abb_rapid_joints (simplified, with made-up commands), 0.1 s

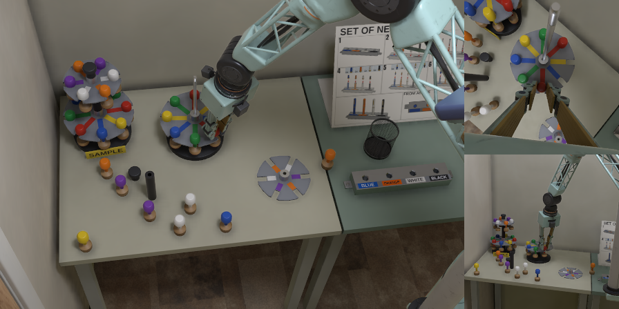R joints -47 42 107 -10 19 23, 604 586 909, 19 11 -98, 55 -84 1, 28. Torso joints 142. Camera -424 761 2296, 55 -12 -82, -15 -99 5
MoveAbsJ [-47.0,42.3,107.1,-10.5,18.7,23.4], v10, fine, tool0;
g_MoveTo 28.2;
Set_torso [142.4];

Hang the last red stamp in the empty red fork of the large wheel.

MoveAbsJ [-47.8,42.4,106.8,-12.0,19.1,29.6], v80, fine, tool0;
g_MoveTo 26.4;
